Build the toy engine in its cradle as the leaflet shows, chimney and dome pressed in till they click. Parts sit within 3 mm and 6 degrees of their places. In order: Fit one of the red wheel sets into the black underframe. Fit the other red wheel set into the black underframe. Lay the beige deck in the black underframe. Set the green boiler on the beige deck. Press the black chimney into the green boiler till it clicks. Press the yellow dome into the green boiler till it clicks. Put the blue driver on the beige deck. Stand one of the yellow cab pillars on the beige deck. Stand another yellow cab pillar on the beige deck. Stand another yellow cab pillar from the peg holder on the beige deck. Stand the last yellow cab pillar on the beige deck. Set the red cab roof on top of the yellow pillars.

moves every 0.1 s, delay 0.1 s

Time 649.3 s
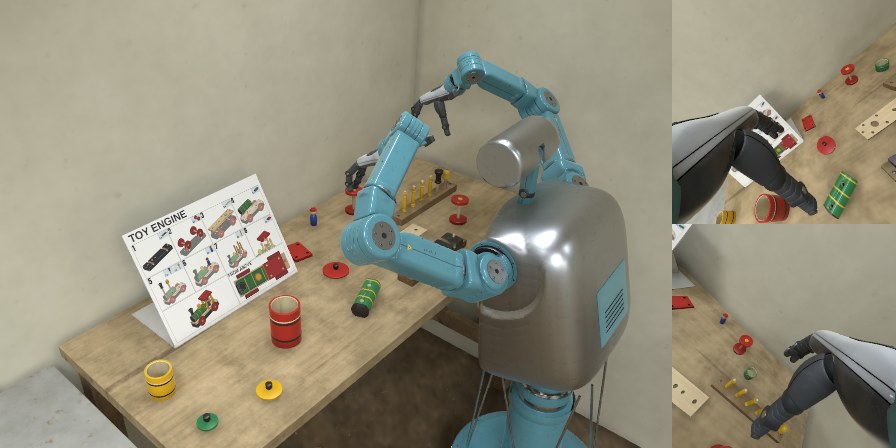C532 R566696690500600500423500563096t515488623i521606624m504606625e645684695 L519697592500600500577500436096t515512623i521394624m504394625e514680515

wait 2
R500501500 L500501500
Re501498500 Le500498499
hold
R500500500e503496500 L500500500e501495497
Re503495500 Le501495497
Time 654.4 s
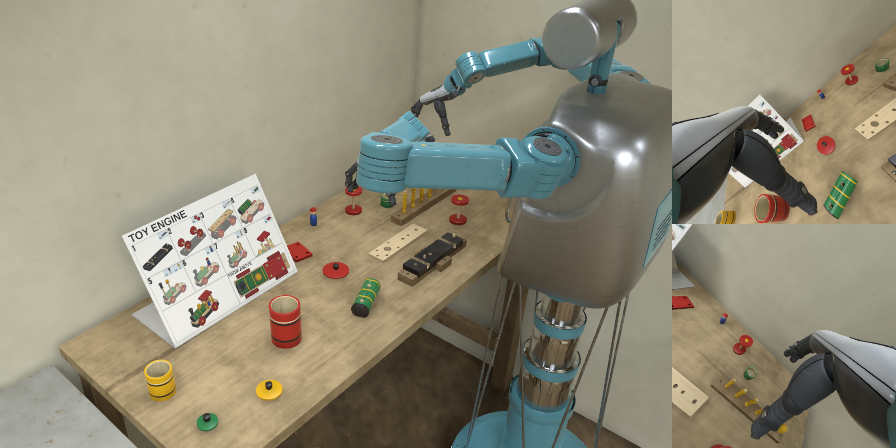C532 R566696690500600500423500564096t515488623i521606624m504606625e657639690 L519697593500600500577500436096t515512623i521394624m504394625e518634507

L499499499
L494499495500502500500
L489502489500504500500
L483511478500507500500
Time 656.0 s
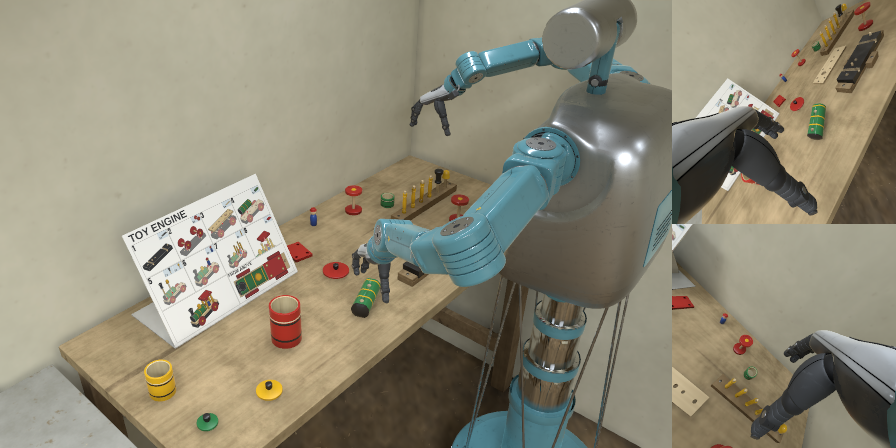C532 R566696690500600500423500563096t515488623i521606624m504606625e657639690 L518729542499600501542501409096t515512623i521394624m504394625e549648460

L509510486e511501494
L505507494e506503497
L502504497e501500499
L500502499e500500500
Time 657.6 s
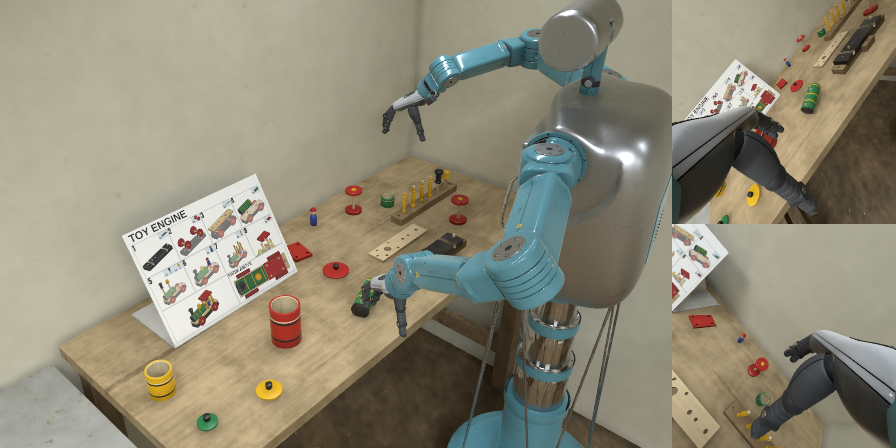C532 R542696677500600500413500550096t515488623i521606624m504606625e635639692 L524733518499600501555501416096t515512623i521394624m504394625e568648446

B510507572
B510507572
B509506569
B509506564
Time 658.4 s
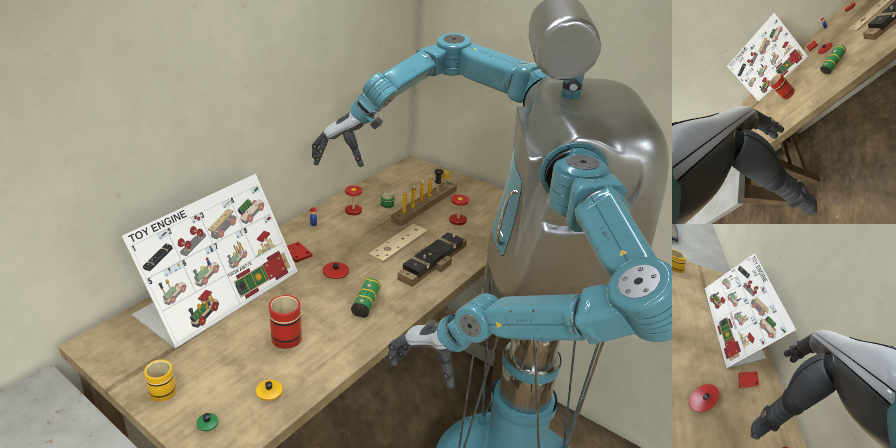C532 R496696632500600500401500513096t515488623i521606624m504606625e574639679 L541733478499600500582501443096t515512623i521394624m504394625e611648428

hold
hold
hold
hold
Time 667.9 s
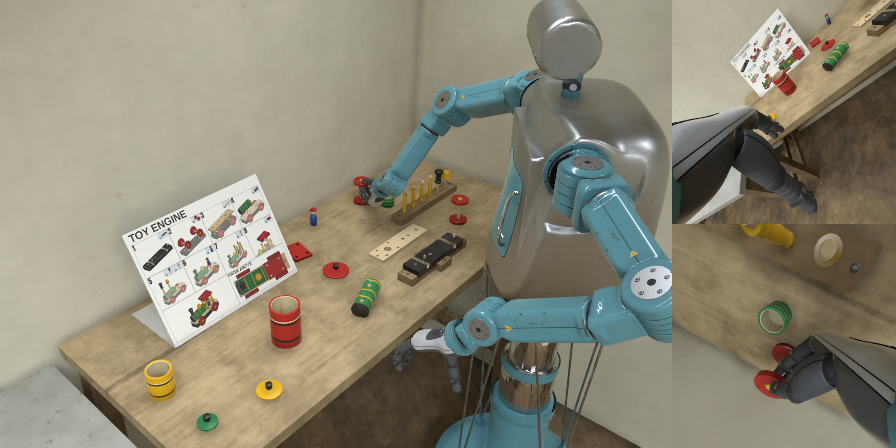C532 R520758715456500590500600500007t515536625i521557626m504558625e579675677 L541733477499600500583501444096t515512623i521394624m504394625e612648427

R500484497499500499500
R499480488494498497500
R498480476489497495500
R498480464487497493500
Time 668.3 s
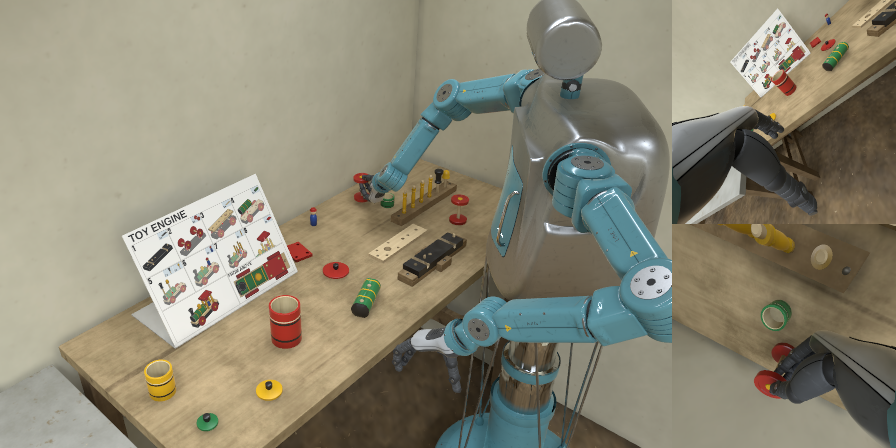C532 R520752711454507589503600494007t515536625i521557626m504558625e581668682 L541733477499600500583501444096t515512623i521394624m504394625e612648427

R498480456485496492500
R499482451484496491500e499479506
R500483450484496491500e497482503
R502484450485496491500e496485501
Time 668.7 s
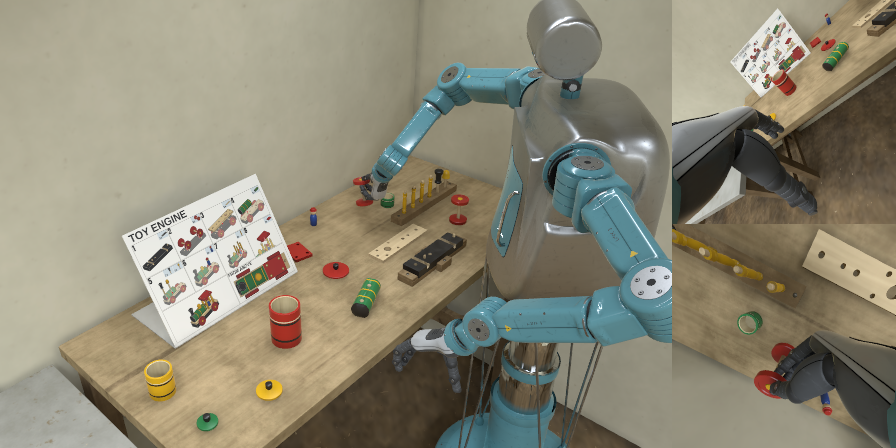C532 R520745692452532582516595473007t515536625i521557626m504558625e582659685 L541733477499600500583501444096t515512623i521394624m504394625e612649427

R504486451485496490500
R506488452485496490500
R507489453484496490500
R508490455484496489500
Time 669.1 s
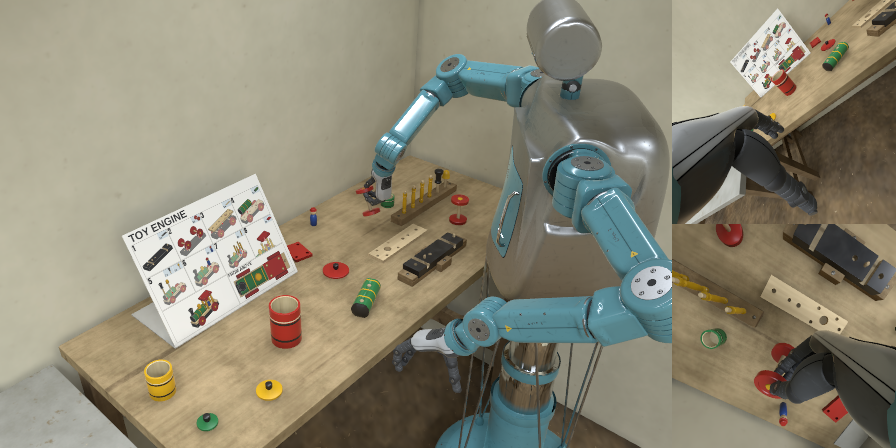C532 R522740672453555569531584455007t515536625i521557626m504558625e580655685 L541733477499600500583501444096t515512623i521394624m504394625e612649427

R510491457485496489500
R512493459485496489500
R513495462485496489500
R515497464485496489500e494498496
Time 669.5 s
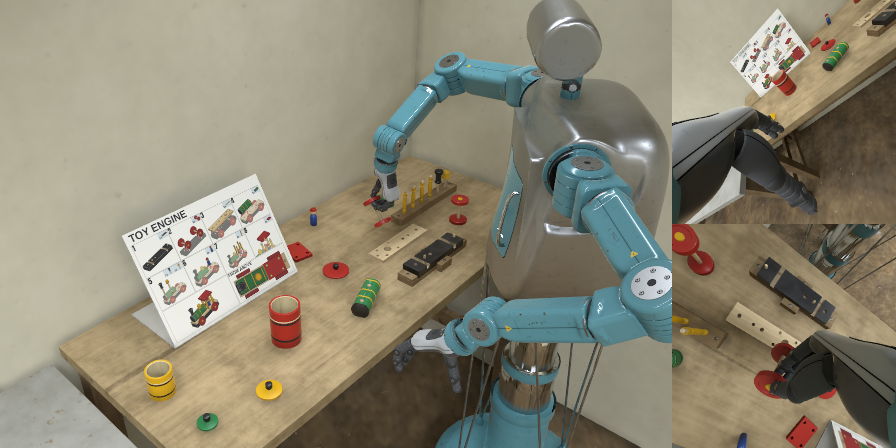C532 R527737653460575552546566440007t515536625i521557626m504558625e578654684 L541733477499600500583501444096t515512623i521394624m504394625e612649427

R517499466486496488500
R517500469486495488500
R518502473486495488500t503517494m501495497
R519505476486496488500
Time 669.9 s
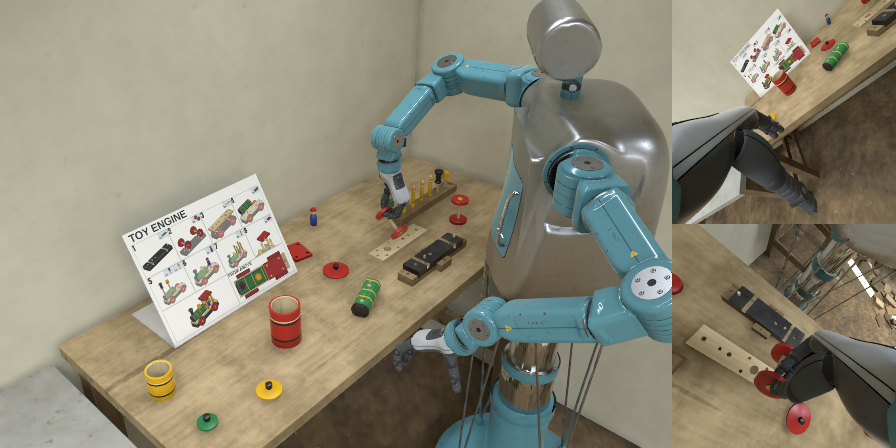C532 R535737639471590533560544433007t515536625i521557626m504558625e577655682 L541733477499600500583501444096t515512623i521394624m504394625e612649427

R520508478486496488500
R521512482487496488500
R520516485487496487500
R516519490488496488500
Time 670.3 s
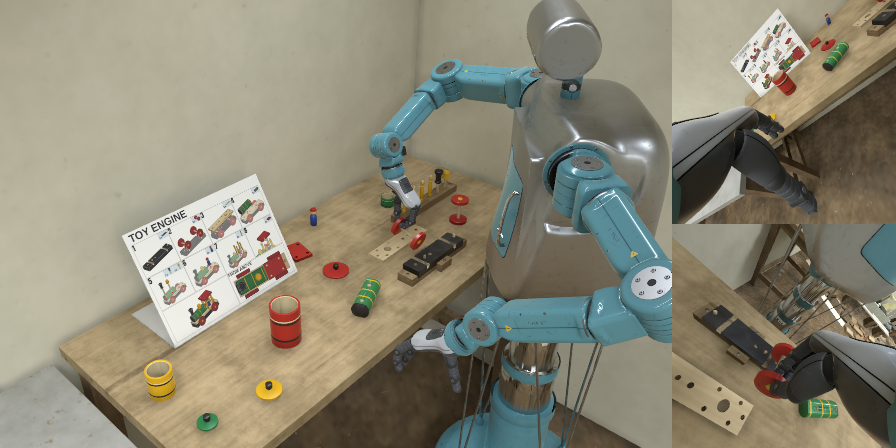C532 R544742629487598513570519431007t515536625i521557626m505558625e576661681 L541733477499600500583501444096t515512623i521394624m504394625e612649427

R513521494490497490500
R508519497493498493500
R503516499
R501510500499500499500
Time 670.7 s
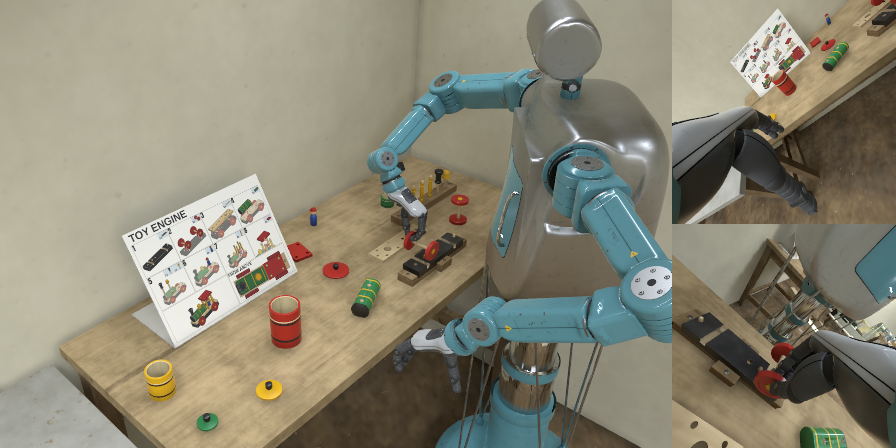C532 R549750626500600500574500432007t515536625i521557626m505558625e576667678 L541733477499600500583501444096t515512623i521394624m504394625e612649427

R500505500
R500502501
hold
hold
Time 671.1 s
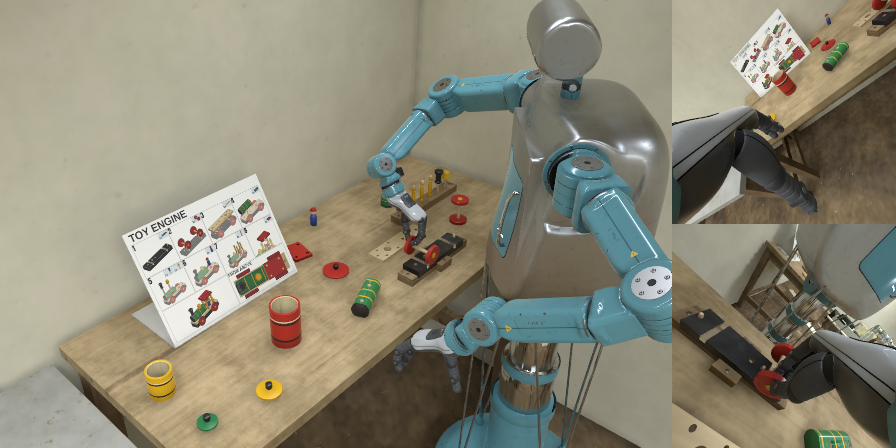C532 R549752626500600500573500432007t515536625i521557626m505558625e576668678 L541733477499600500583501444096t515512623i521394624m504394625e612649427

R500500500
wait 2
R499503499499501499500
R498505498498502498500
R499508498e496503495
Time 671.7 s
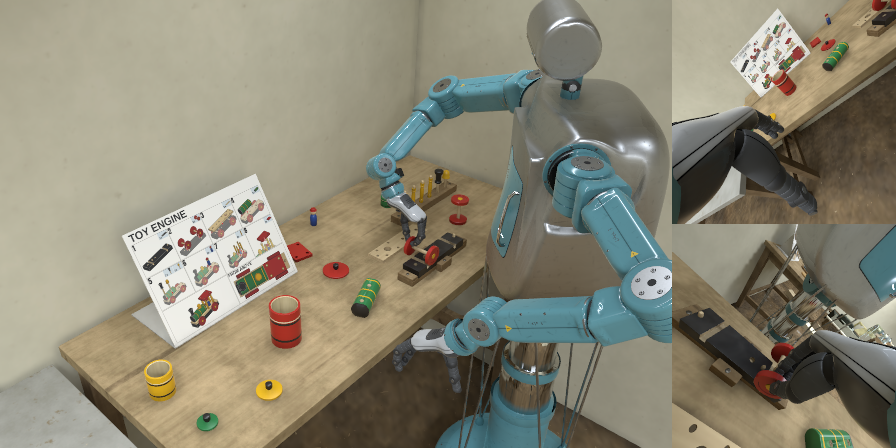C532 R549753626501600498573498431007t515536625i521557626m505558625e575669677 L541733477499600500583501444096t515512623i521394624m504394625e612649427

R500509499
R500510500
R500510500
R500510500
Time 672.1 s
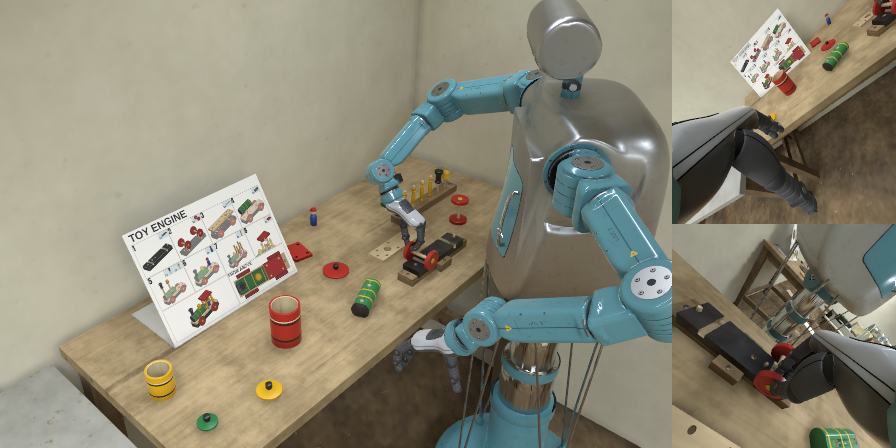C532 R549757626502600498572497431007t515536625i521557626m505558625e574671675 L541733477499600500583501444096t515512623i521394624m504394625e612648427

R500510500
R500510500t504518494
R500509500
R500506500
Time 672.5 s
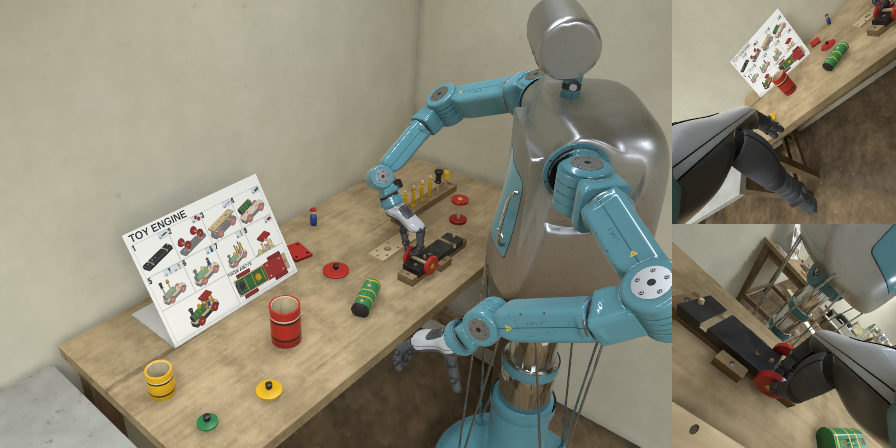C532 R549762626502600498572497431007t516536625i521557626m505558625e574673674 L541733477499600500583501444096t515512623i521394624m504394625e612648427

R500504500
hold
hold
hold
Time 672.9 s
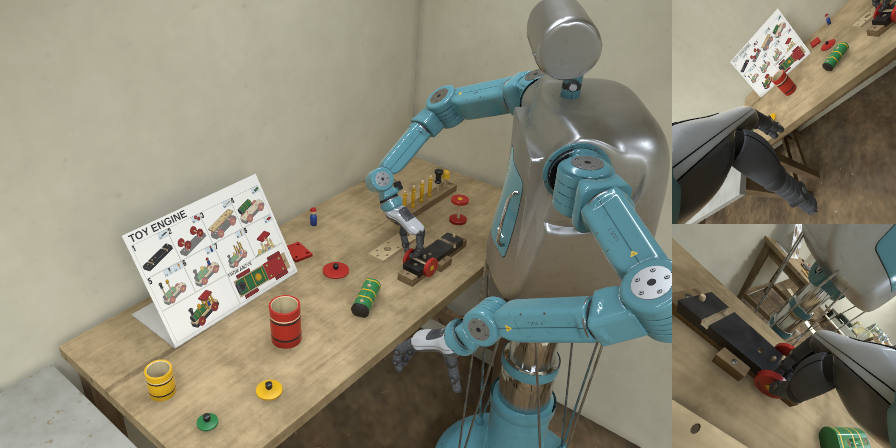C532 R549762626502600498572497431007t516536625i521557626m505558625e574674673 L541733477499600500583501444096t515512623i521394624m504394625e612648427

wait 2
Rt501509497i500494498m500498499
Rt501500500i500499500m500499500
Rt500499500i500501500m500501500
Rt500499500i500502500m500502500
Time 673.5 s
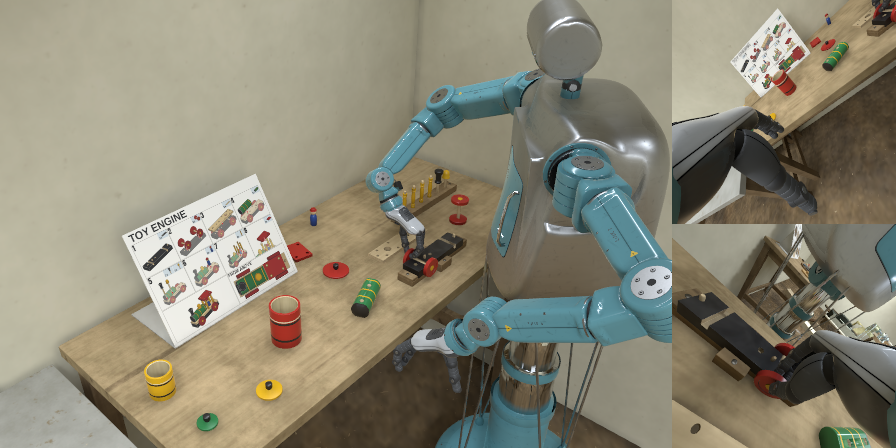C532 R549762626502600498572497431010t516534625i521558626m505559625e574674673 L541733477499600500583501444096t515512623i521394624m504394625e612648427

Rt500499500i500502500m500503500
Rt500498500i500503500m500503500
Rt500493499i500507499m500506500
Rt500495499i500506499
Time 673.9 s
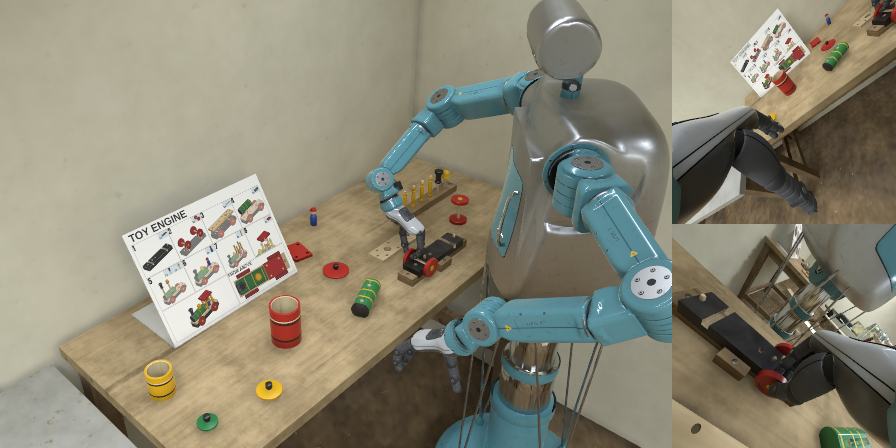C532 R549763626502600498572497431017t516531625i521562626m505563625e574674673 L541733477499600500583501444096t515512623i521394624m504394625e612648427

Ri500503499m500502500
hold
hold
Rm499500500
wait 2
R500492500t500495500i500505500m500505500
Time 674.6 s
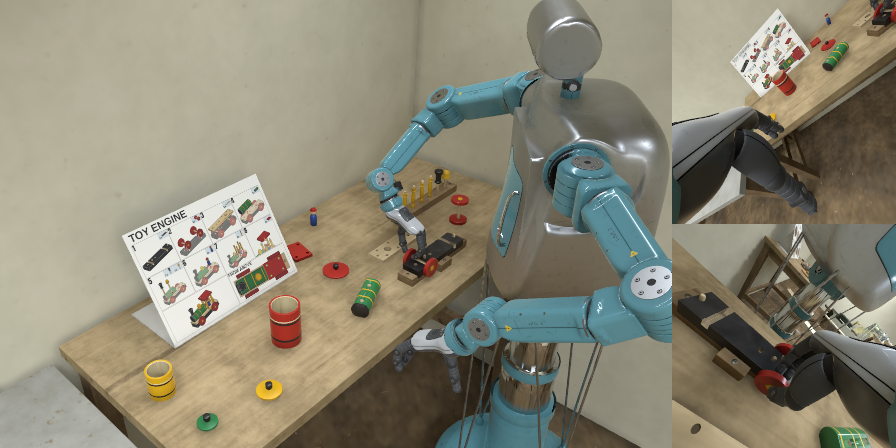C532 R549763626502600498572497431022t516528624i521565625m504565625e574674673 L541733477499600500583501444096t515512623i521394624m504394625e612648427

R499484501
R499476504502500501500
R499474509504501503500
R498482522507501508500e510479517
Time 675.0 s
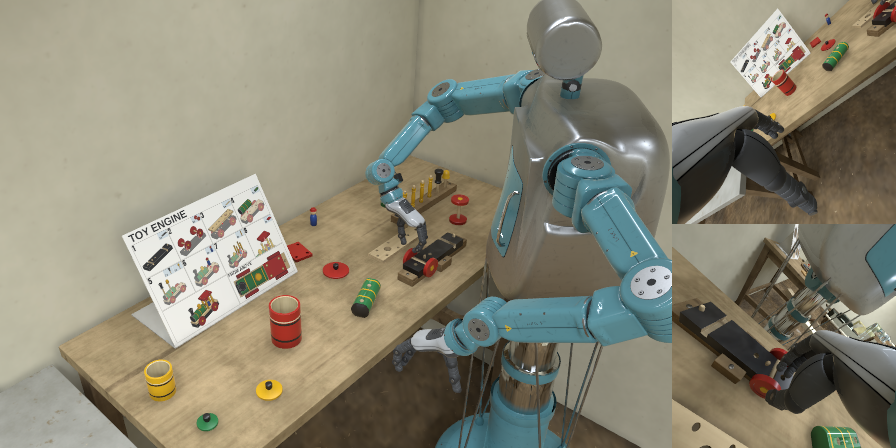C532 R548754628499600501572501431032t515523624i521570625m504570625e576669677 L541733477499600500583501444096t515512623i521394624m504394625e612648427

R497494534511501512500e514480518
R499502541513501513500
R502505543514501513500
R506507543514501513500
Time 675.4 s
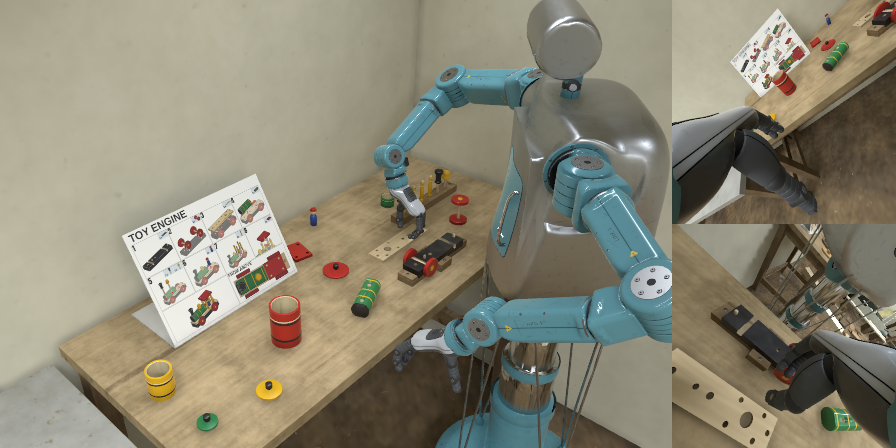C532 R547753644481596518568526432032t515523624i521570625m504570625e583662685 L541733477499600500583501444096t515512623i521394624m504394625e612648427

R509507541514501513500
R513507537514501513500
R517507534514501513500
R520506531514501513500
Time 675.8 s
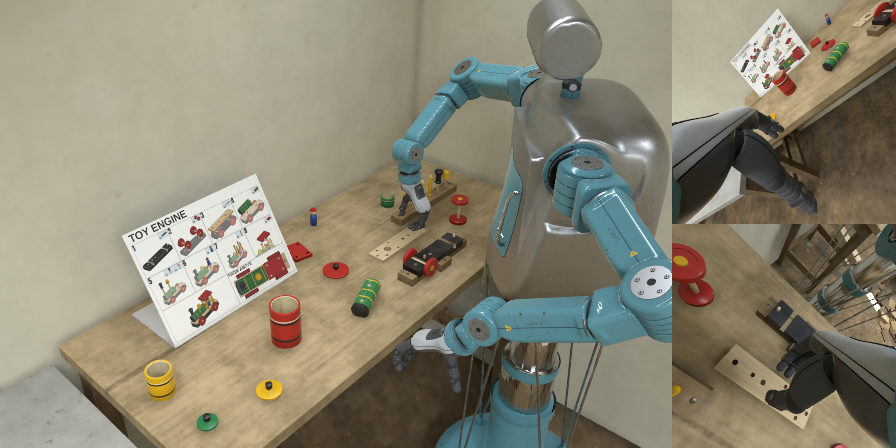C532 R551755660466587535561549438032t515523624i521570625m504570625e592660690 L541733477499600500583501444096t515512623i521394624m504394625e612648427

R523506529514501513500
R526506525514500514500
R529505522514500514500
R533504519514501513500
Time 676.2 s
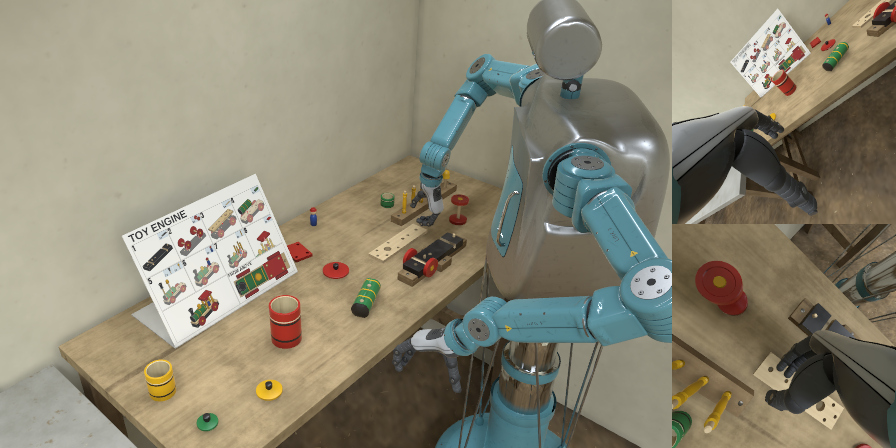C532 R562757673449568553547574451032t515523624i521570625m504570625e608659695 L541733477499600500583501444096t515512623i521394624m504394625e612648427

R535503516514501513500
R537503512515501513500
R539502509515501513500
R541501505514501513500
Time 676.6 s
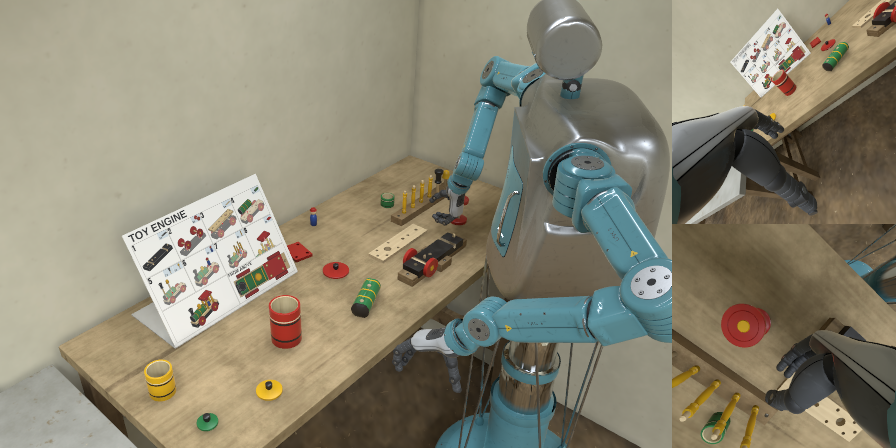C532 R577758679440545566531590468032t515523624i521570625m504570625e616661696 L541733477499600500583501444096t515512623i521394624m504394625e612648427

R542501502514500514500
R542501499514500514500
R541501497514501513500e505533489
R535502496513501512500e506535487
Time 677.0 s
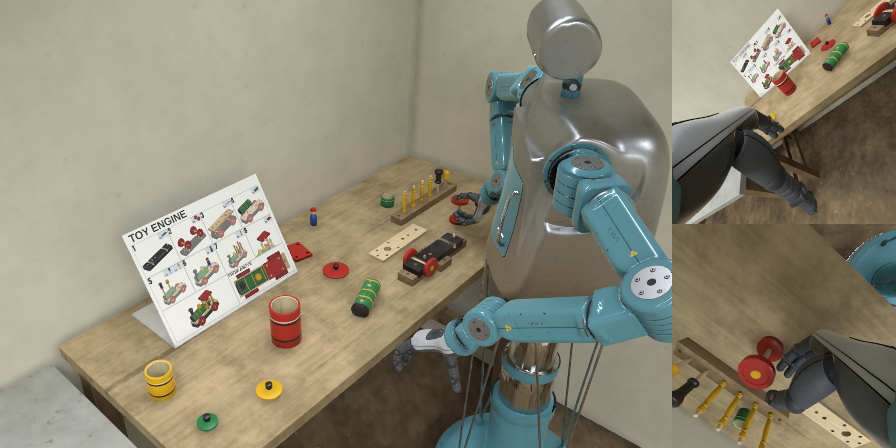C532 R593757680434521572514598484032t515523624i521570625m504570625e617668694 L541733477499600500583501444096t515512623i521394624m504394625e612648427

R528503496512501510500e506533486
R515503499509501507500e505522489
R505502501505501504500e504512493
R499502503502500502500e502504498
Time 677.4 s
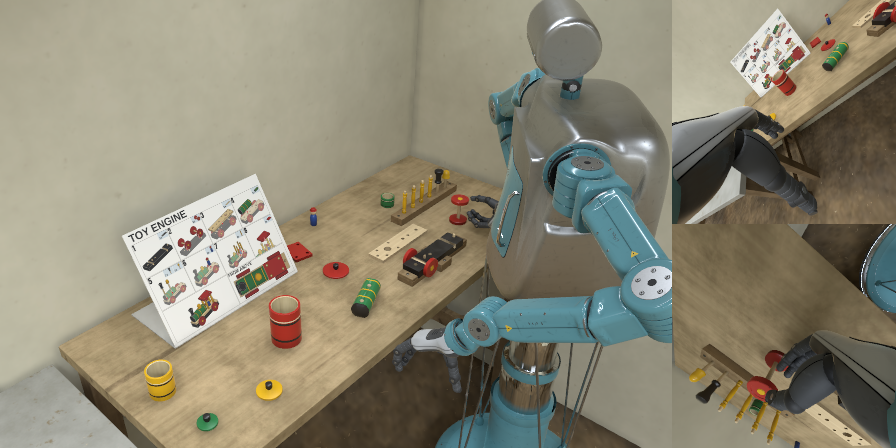C532 R603758679434501575501600499032t515523624i521570625m504570625e620681688 L541733477499600500583501444096t515512623i521394624m504394625e612648427

R497501503
hold
hold
hold
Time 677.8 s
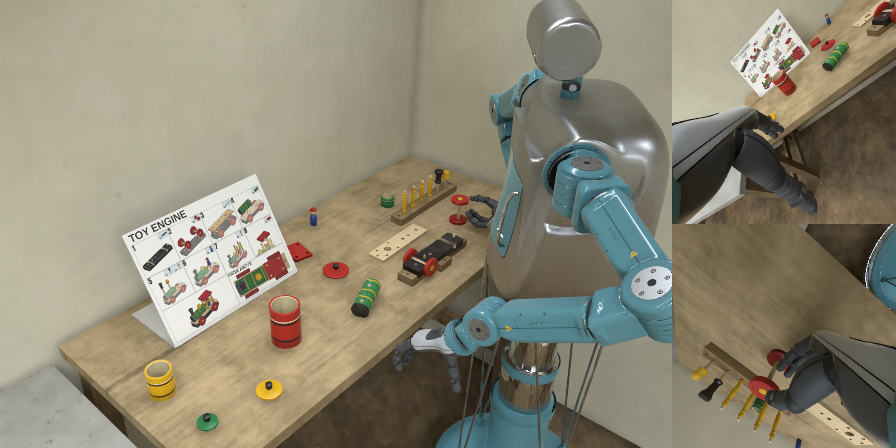C532 R602758680434500575500600500032t515523624i521570625m504570625e621681689 L541733477499600500583501444096t515512623i521394624m504394625e612649427

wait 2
R495500504
R490500508
R490500510
R492500509
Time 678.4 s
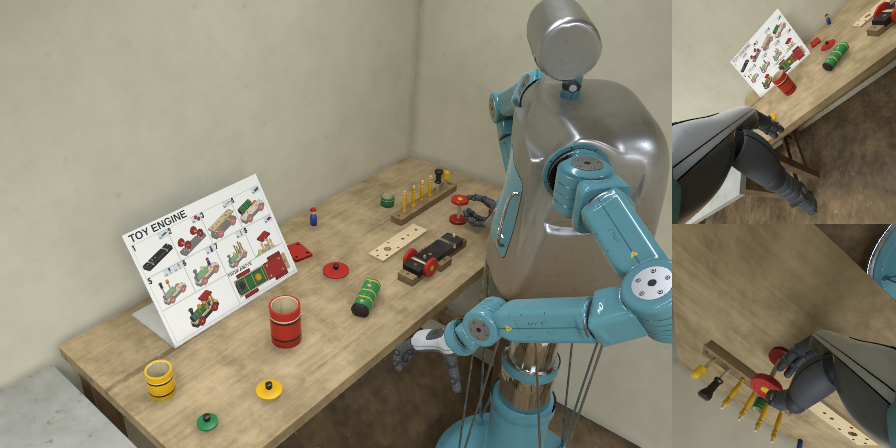C532 R599758683434500575500600500032t515523624i521570625m504570625e620679690 L541733477499600500583501444096t515512623i521394624m504394625e612649427

R495500506
R497500503
hold
hold
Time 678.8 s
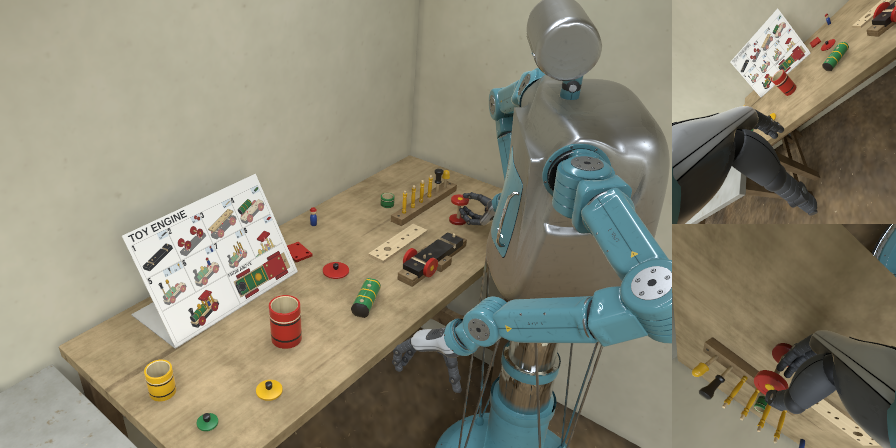C532 R597758684434500575500600500032t515523624i521570625m504570625e620678690 L541733477499600500583501444096t515512623i521394624m504394625e612649427

hold
Rt500505500i500496500m500496500
hold
Ri500496500m500496500
Rt500504500i500496500m500496500
Ri500496500m500496500
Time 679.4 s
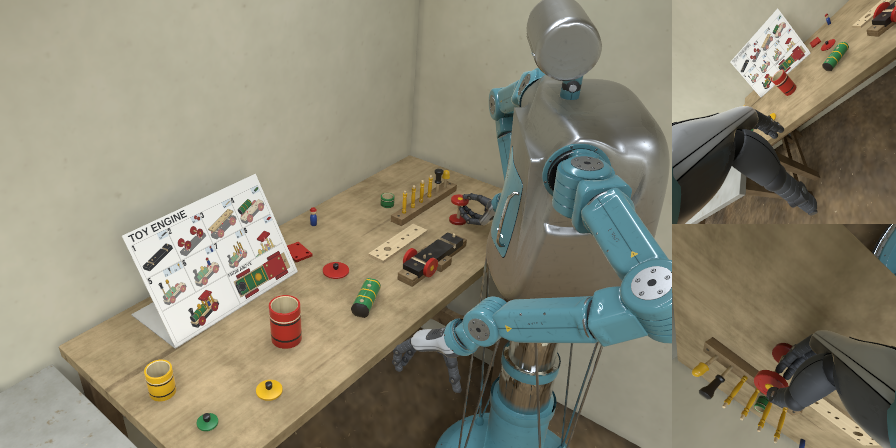C532 R597758684434500575500600500024t516528624i521566625m504566625e620678690 L541733477499600500583501444096t515512623i521394624m504394625e612649427

Rt499503500i500496500m500496500
Rt499503500i500496500m500496500
Rt500503500i500496500m500496500
Rt500504500i500496500m500496500
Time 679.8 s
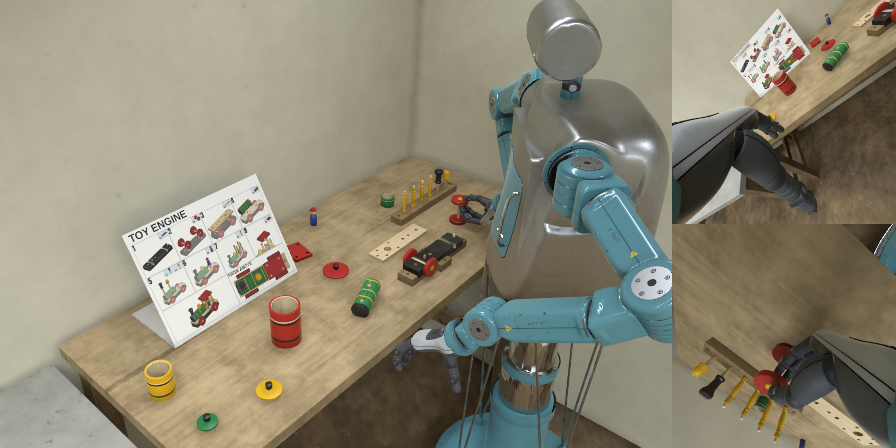C532 R597758684434500575500600500014t515532624i521561625m504561625e620678690 L541733477499600500583501444096t515512623i521394624m504394625e612649427

Rt500504500i500496500m500496500
Rt500502500i500495500m500498500
Rt500503499i500498499m500499499
Rt501509497i499495498m500498499
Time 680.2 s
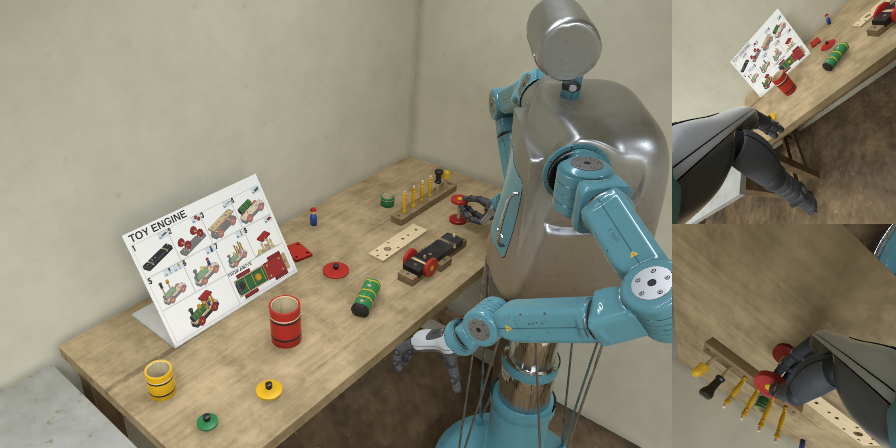C532 R597758684434500575500600500010t515533625i521557626m504558626e620678690 L541733477499600500583501444096t515512623i521394624m504394625e612649427

Rt502515495i499492497m500496498
Rt502515495i499491497
Rt501515495i499490496m501494498
hold
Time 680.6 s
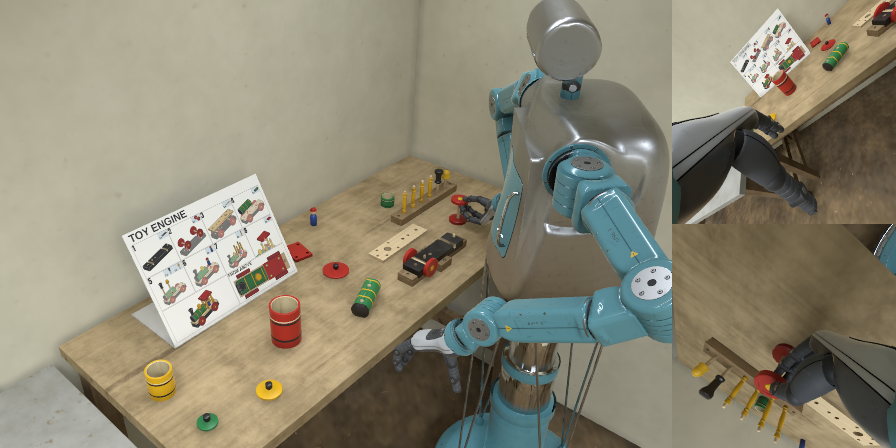C532 R597758684434500575500600500007t515535624i521557625m504558625e620678690 L541733477499600500583501444096t515512623i521394624m504394625e612649427

Ri500490496
hold
R500495501
R500487501
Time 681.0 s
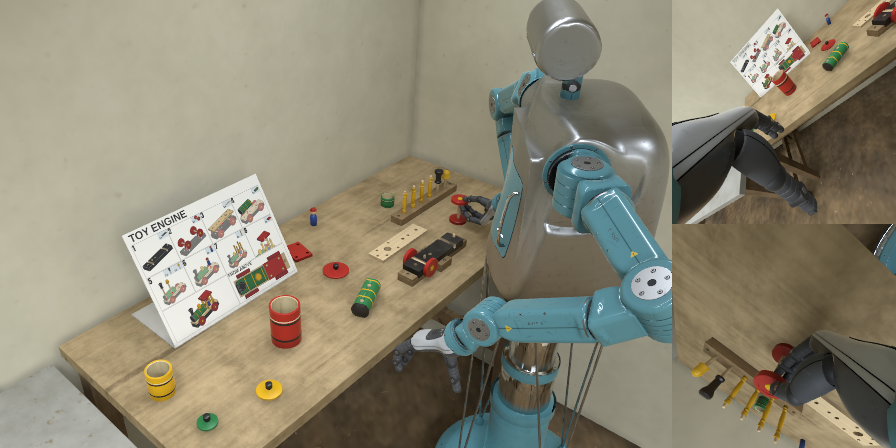C532 R597758684434500575500600500007t515535624i521557625m505558625e620678691 L541733477499600500583501444096t515512623i521394624m504394625e612649427

R499483504497500497500
R497484508492499493500
R494488511488499489500
R491491512487499488500
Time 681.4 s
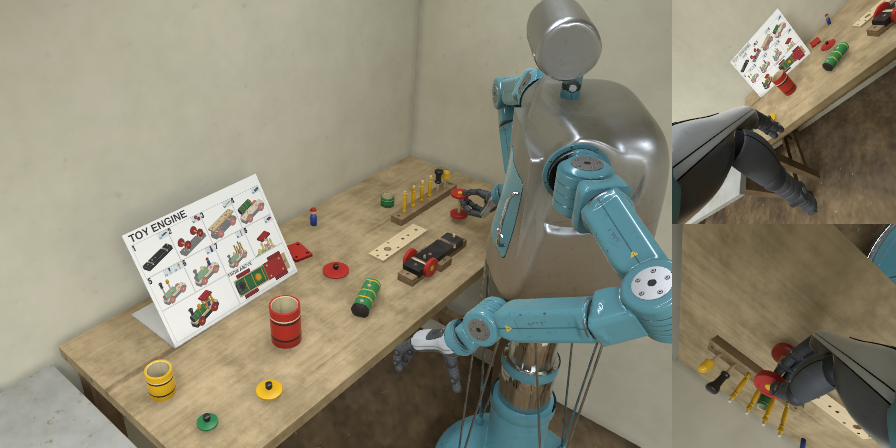C532 R597752686434508574505600494007t515535624i521557625m505558625e623669694 L541733477499600500583501444096t515512623i521394624m504394625e612649427

R489493510486499487500
R488494507485498487500
R487494504485498487500
R487494501486499487500
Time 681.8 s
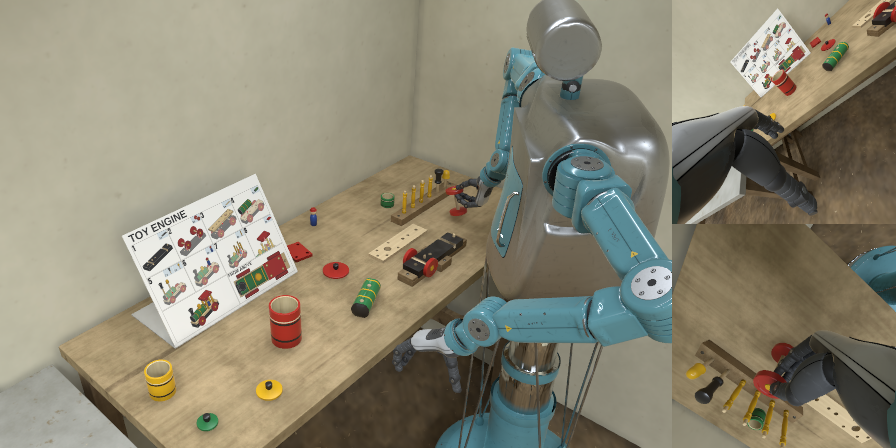C532 R592750690437538568526593472007t515535624i521557625m505558625e631648697 L541733477499600500583501444096t515512623i521394624m504394625e612649427

R486493497486499487500
R485493494485499487500
R485492490485499487500
R485492487486498487500
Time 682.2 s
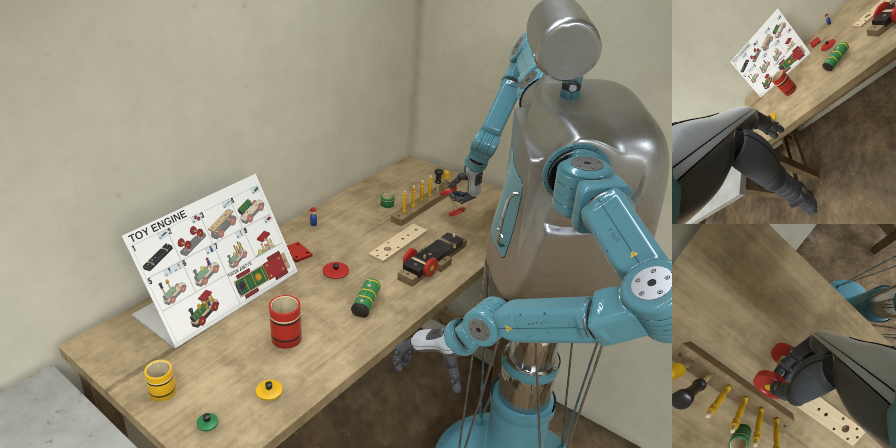C532 R586748688446562557543578455007t515535624i521557625m505558625e634643697 L541733477499600500583501444096t515512623i521394624m504394625e612649427

R486492483486498486500
R486491479486499486500
R486491475486499486500
R486492473486499486500
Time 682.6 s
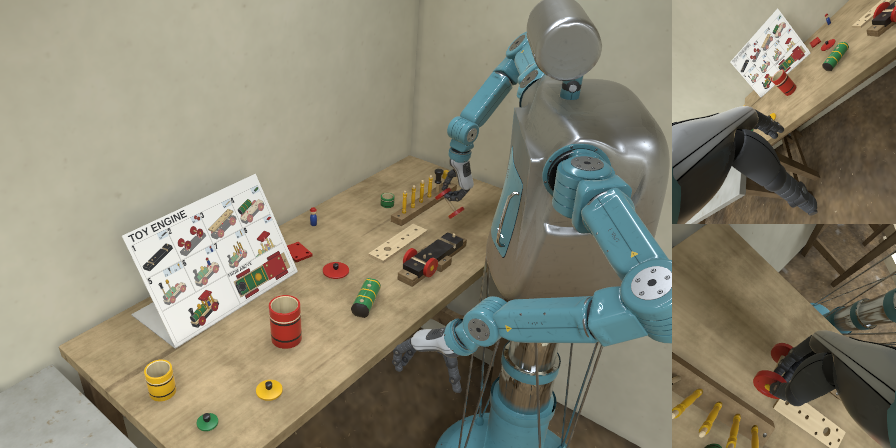C532 R581745680459582541558558442007t515535624i521557625m505558625e629646698 L541733477499600500583501444096t515512623i521394624m504394625e612649427

R486493470486499486500
R486494467486499486500
R486496465486499486500
R487499465486499486500
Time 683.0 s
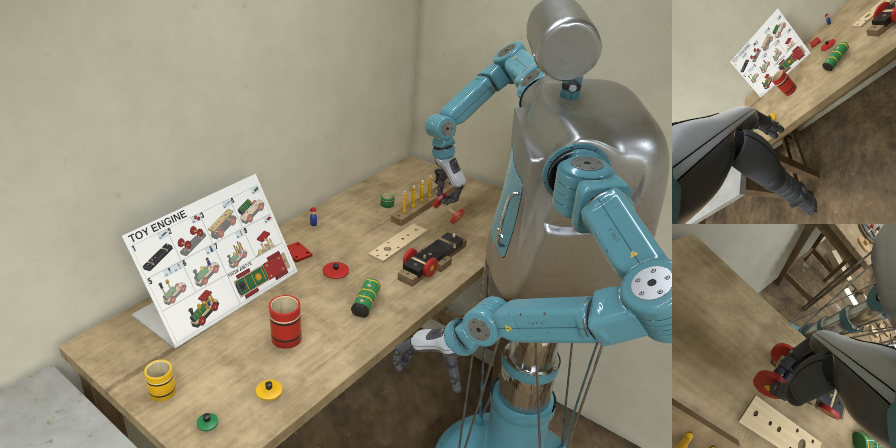C532 R576743668475594525567535435007t515535624i521557625m505558625e622652698 L541733477499600500583501444096t515512623i521394624m504394625e612649427

R488507467487499486500e466523493
R490515472488499487500
R493519481491499490500t502515495i499491497m500494497
R497518491494499494500
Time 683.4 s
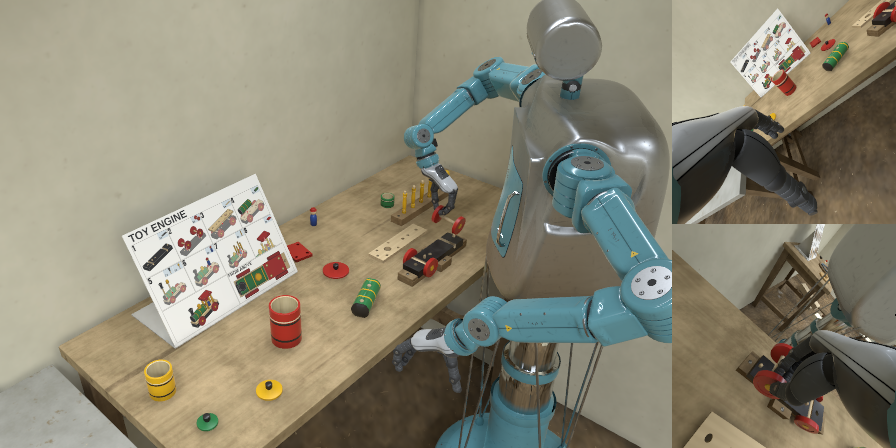C532 R572746652496600504573505432007t515535624i521557625m505558625e605665693 L541733477499600500583501445096t515512623i521394624m504394625e612649427

R499514497
R501509499499500499500
R500504500
hold
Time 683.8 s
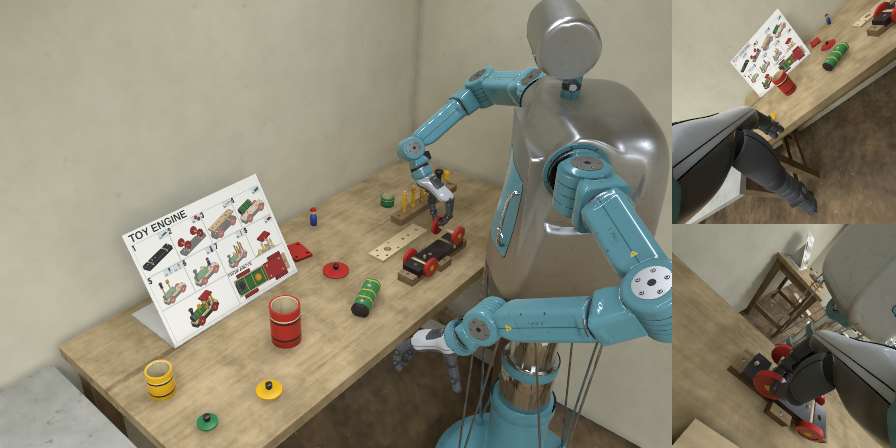C532 R571752650500600500573499432007t515535624i521557625m504557625e603668692 L541733477499600500583501444096t515512623i521394624m504394625e612649427

hold
hold
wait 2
R500503499498499499500
R499505499497498497500
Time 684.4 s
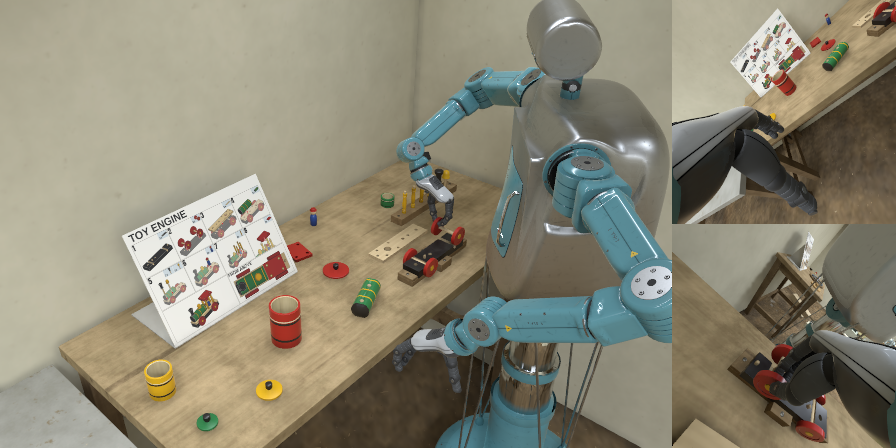C532 R571752651500600500574499432007t515535624i521557625m504557625e603668692 L541733477499600500583501444096t515512623i521394624m504394625e612649427

R499508499
R500509499
R500510500
R500510500
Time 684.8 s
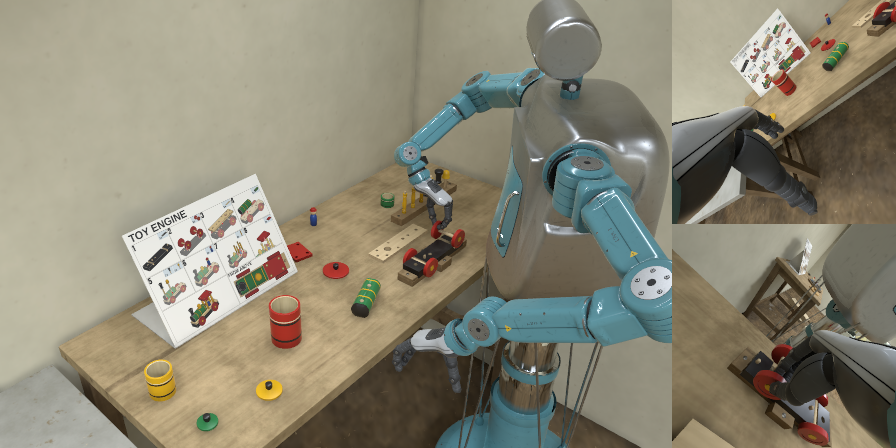C532 R571755650503600497575496433007t515535624i521557625m504557625e601670691 L541733477499600500583501444096t515512623i521394624m504394625e612649427

R500511500
R500511500
R500510500
R500509500
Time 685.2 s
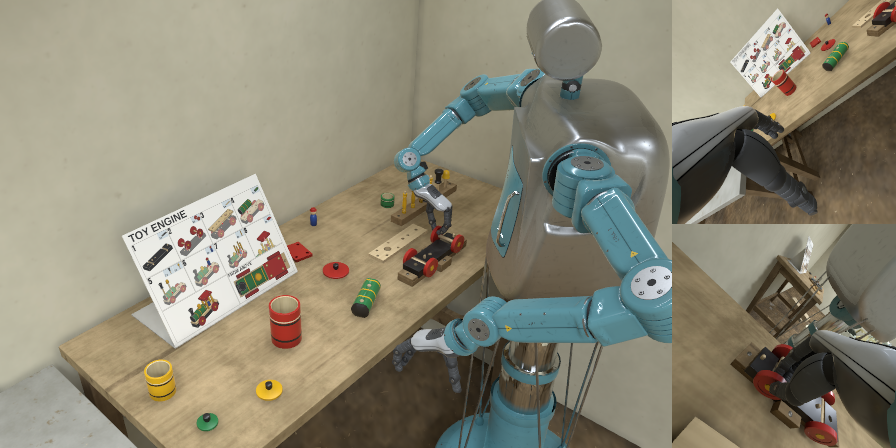C532 R571760650503600497574496433007t515535624i521557625m504557625e600673689 L541733477499600500583501444096t515512623i521394624m504394625e612649427

R500506500
R500504500
hold
hold
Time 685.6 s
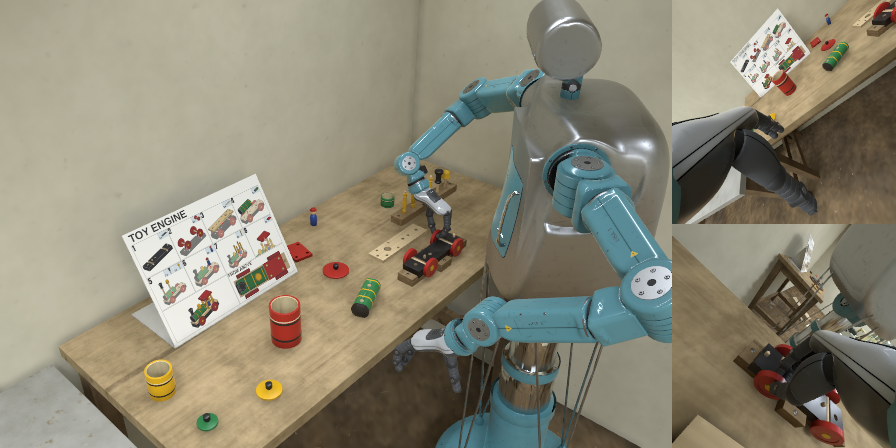C532 R571762650503600497575496433007t515535624i521557625m504557625e600674688 L541733477499600500583501444096t515512623i521394624m504394625e612648427

hold
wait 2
Rt501507498i500495498m500497499
Rt500501500i500499500m500499500
Rt500499500i500501500m500501500
